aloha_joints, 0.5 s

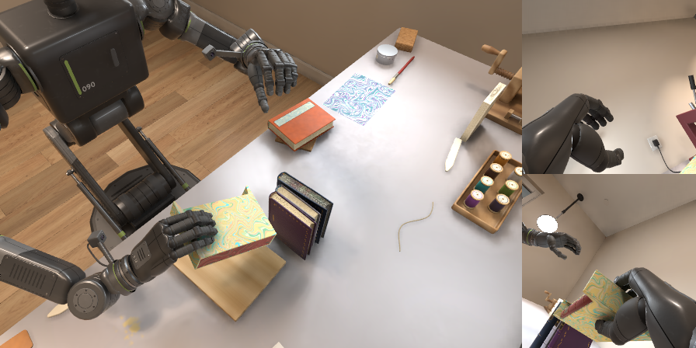R joints 85 43 -90 68 -152 -53 -117, 626 -109 1004, 28 90 -32, 14 29 95, 33, tips 16 21 124, 21 69 126, 5 69 125, -12 69 122, -27 68 109. L joints 47 39 -22 122 25 -31 42, 568 132 1132, 76 -56 -33, -37 4 -93, 46, tips 15 -16 124, 21 -77 125, 4 -77 125, -12 -78 122, -28 -80 109. Torso joints 211. Camera 936 -276 1608, -42 44 -80, 73 69 0
[0.828, 0.678, -0.377, 2.122, 0.440, -0.541, 0.733, 0.48, 0.015, -0.016, 0.124, 0.021, -0.077, 0.125, 0.004, -0.077, 0.125, -0.012, -0.078, 0.122, -0.028, -0.080, 0.109, 1.477, 0.746, -1.572, 1.186, -2.659, -0.932, -2.047, 0.35, 0.016, 0.021, 0.124, 0.021, 0.069, 0.126, 0.005, 0.069, 0.125, -0.012, 0.069, 0.122, -0.027, 0.068, 0.109, 0.211]

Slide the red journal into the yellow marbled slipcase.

[0.827, 0.703, -0.371, 2.117, 0.461, -0.525, 0.733, 0.49, 0.015, -0.016, 0.124, 0.022, -0.077, 0.125, 0.004, -0.077, 0.125, -0.012, -0.077, 0.122, -0.028, -0.079, 0.109, 1.546, 0.521, -1.859, 0.771, -2.648, -1.279, -2.034, 0.19, 0.015, 0.062, 0.108, 0.020, 0.048, 0.120, 0.005, 0.060, 0.122, -0.012, 0.064, 0.121, -0.027, 0.064, 0.109, 0.212]
